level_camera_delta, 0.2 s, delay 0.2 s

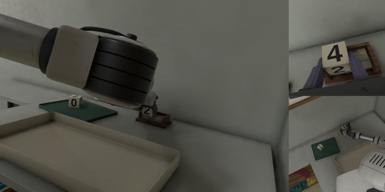R 41 241 834, 38 57 73, 88 0 -47, 44. Base. Camera 299, 2 23 97, 100 -10 0

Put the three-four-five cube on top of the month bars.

R500503501500500500515 B500500500
